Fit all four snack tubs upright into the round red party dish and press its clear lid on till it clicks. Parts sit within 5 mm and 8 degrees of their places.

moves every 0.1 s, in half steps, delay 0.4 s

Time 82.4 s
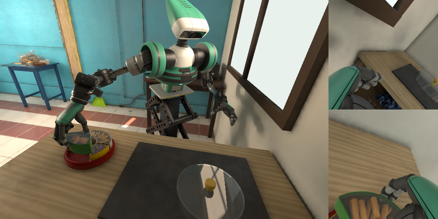C526 R416589366510599493437501422054t515511625i524580625m506580625r490543556l478542551e412560471 L584601435432526432429500571096t515512623i521394624m504394625r487393622l472396602e598588569

hold
R492512502
R488524502498498502500
R490530502
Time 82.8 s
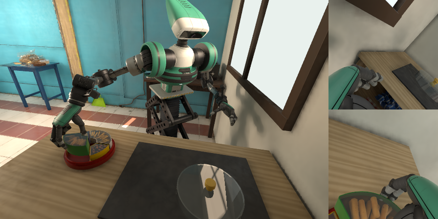C526 R413591366510599493436501423054t515511625i524580625m506580625r490543556l478542551e412560472 L584601435432526432429500571096t515512623i521394624m504394625r487393622l472396602e598588569

R498528502498500500500
R500524500
R500518500
R500510500
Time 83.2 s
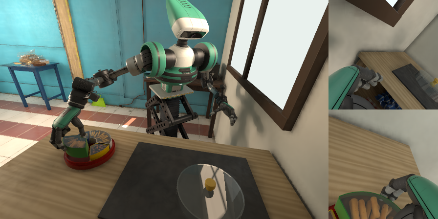C526 R411595367509599493437500422054t515511625i524580625m506580625r490543556l478542551e412561473 L584601435432526432429500571096t515512623i521394624m504394625r487393622l472396602e598588569

R500506498
R500508498
R500514500e498496502
R500520502
